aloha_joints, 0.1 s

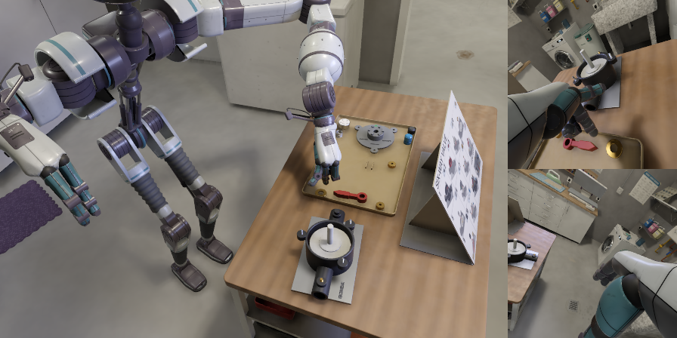R joints 103 94 -42 126 -88 87 -146, 495 -455 1294, 0 0 -100, 100 0 0, 119, tips 21 -14 152, 30 130 154, 6 130 155. L joints 104 61 -98 118 58 -44 32, 655 176 887, 0 0 -100, -80 60 0, 0, tips 81 -107 104, 24 -68 156, 8 -55 93. Torso joints 464. Base. Camera 1124 -569 1795, -52 49 -69, 76 64 -12
[1.822, 1.060, -1.718, 2.057, 1.014, -0.761, 0.557, 0.00, 0.081, -0.107, 0.104, 0.024, -0.068, 0.156, 0.008, -0.055, 0.093, 1.804, 1.644, -0.740, 2.206, -1.533, 1.527, -2.555, 1.00, 0.021, -0.014, 0.152, 0.030, 0.130, 0.154, 0.006, 0.130, 0.155, 0.464, 0.000, 0.000, 0.000]

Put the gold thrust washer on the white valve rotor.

[1.808, 1.095, -1.724, 2.069, 1.019, -0.744, 0.529, 0.00, 0.037, -0.053, 0.098, 0.021, -0.069, 0.155, 0.008, -0.054, 0.094, 1.804, 1.643, -0.740, 2.205, -1.535, 1.528, -2.556, 1.00, 0.021, -0.014, 0.152, 0.030, 0.130, 0.154, 0.006, 0.130, 0.155, 0.464, 0.000, 0.000, 0.000]
